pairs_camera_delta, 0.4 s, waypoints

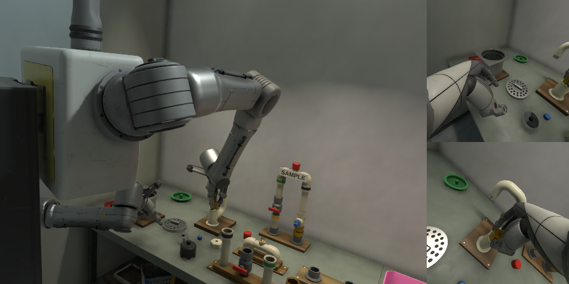R 3 245 1275, -10 97 23, 38 -18 91, 20, tips 15 32 134, 25 68 135, 3 67 135, -11 47 60. L -204 266 1150, 45 72 53, 56 24 -80, 33, tips 13 -17 134, 16 -85 136, 7 -47 80, -11 -44 71. Base. Camera 633, 9 -97 -23

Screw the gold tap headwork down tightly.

R: position x=+2 y=-3 z=+1 rotation rx=-3.2 ry=+32.7 rz=+7.9 grip=-15 thumb thumb_x=+5 thumb_y=+42 thumb_z=-21 index index_x=-3 index_y=-22 index_z=-9 middle middle_x=+3 middle_y=-20 middle_z=-10 ring ring_x=+0 ring_y=-1 ring_z=+0 | L: position x=+0 y=+0 z=+0 grip=-1 thumb thumb_x=+0 thumb_y=-1 thumb_z=+0 index index_x=+0 index_y=+0 index_z=+0 middle middle_x=-1 middle_y=+0 middle_z=+0 ring ring_x=+0 ring_y=+0 ring_z=-1 | base forward=+0 left=+0 turn_left=+0.0
